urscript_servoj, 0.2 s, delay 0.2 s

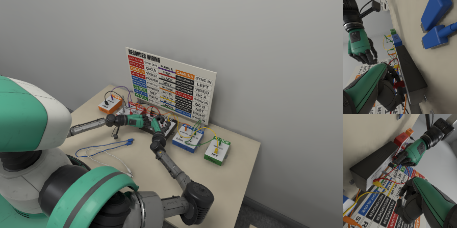R joints 51 34 -84 90 -56 -33 28, 596 -23 144, 99 -13 -8, 13 99 0, 0, tips 18 36 106, 19 58 107, 6 44 74, -10 40 66, -21 39 60. L joints 25 31 -39 78 103 -18 -138, 605 120 58, 90 -5 -44, 1 100 -9, 5, tips 15 -33 106, 18 -60 109, 6 -45 63, -11 -43 56, -22 -42 51. Torso joints 318. Base. Camera -26 -421 917, 61 36 -70, 50 -87 -1
servoj([0.8814, 0.5860, -1.4636, 1.5784, -0.9821, -0.5768, 0.4919]) # right
rq_move(255) # right
set_thumb([0.018, 0.036, 0.106]) # right
set_index([0.019, 0.058, 0.107]) # right
set_middle([0.006, 0.044, 0.074]) # right
set_ring([-0.010, 0.040, 0.066]) # right
set_little([-0.021, 0.039, 0.060]) # right
servoj([0.4311, 0.5414, -0.6765, 1.3689, 1.7892, -0.3080, -2.4080]) # left
rq_move(242) # left
set_thumb([0.015, -0.033, 0.106]) # left
set_index([0.018, -0.060, 0.109]) # left
set_middle([0.006, -0.045, 0.063]) # left
set_ring([-0.011, -0.043, 0.056]) # left
set_little([-0.022, -0.042, 0.051]) # left
set_torso([0.318])
set_base([0.000, 0.000, 0.0000])

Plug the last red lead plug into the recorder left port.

servoj([0.8818, 0.5826, -1.4623, 1.5712, -0.9854, -0.5732, 0.4979]) # right
set_index([0.019, 0.058, 0.108]) # right
set_ring([-0.010, 0.040, 0.065]) # right
servoj([0.4085, 0.5002, -0.6311, 1.3292, 1.8310, -0.3368, -2.4917]) # left
rq_move(255) # left
set_thumb([0.021, -0.050, 0.097]) # left
set_index([0.022, -0.041, 0.097]) # left
set_ring([-0.010, -0.043, 0.056]) # left
set_base([0.000, 0.000, -0.0001])
